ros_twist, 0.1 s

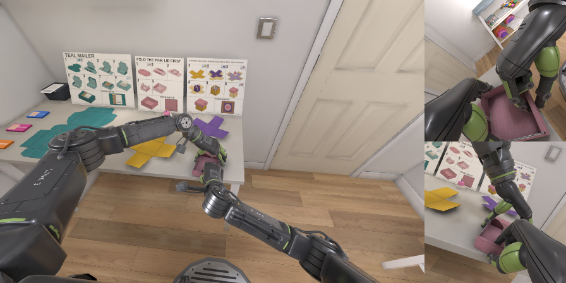R 440 82 815, 31 33 -89, 95 -11 29, 0, tips 16 38 124, 16 58 124, 7 44 65, -10 41 57, -22 40 53. L 512 59 817, 0 0 -100, 0 100 0, 96, tips 14 16 119, 21 -102 125, 4 -99 126, -13 -98 122, -28 -98 105. Base. Head 6 46. Camera 100 9 1373, 69 7 -72, 10 -99 0

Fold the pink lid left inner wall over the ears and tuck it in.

right_twist: {linear: {x: -0.004, y: 0.002, z: 0.004}, angular: {x: 0.00, y: 0.00, z: 0.00}}
right_gripper: {position: 0.008}
right_thumb: {thumb_x: -0.002, thumb_y: -0.064, thumb_z: 0.004}
right_index: {index_x: -0.001, index_y: 0.041, index_z: 0.001}
right_middle: {middle_x: 0.000, middle_y: -0.010, middle_z: 0.029}
right_ring: {ring_x: 0.000, ring_y: -0.014, ring_z: 0.032}
right_little: {little_x: 0.006, little_y: -0.010, little_z: 0.016}
left_twist: {linear: {x: 0.000, y: 0.000, z: 0.000}, angular: {x: 0.00, y: 0.00, z: 0.00}}
left_gripper: {position: 0.087}
left_thumb: {thumb_x: 0.000, thumb_y: 0.000, thumb_z: 0.000}
left_index: {index_x: 0.000, index_y: 0.000, index_z: 0.000}
left_middle: {middle_x: 0.000, middle_y: 0.000, middle_z: 0.000}
left_ring: {ring_x: 0.000, ring_y: 0.000, ring_z: 0.000}
left_little: {little_x: 0.000, little_y: 0.000, little_z: 0.000}
cmd_vel: {linear: {x: 0.000, y: 0.000}, angular: {z: 0.00}}
head: {pan: 0.00, tilt: 0.00}
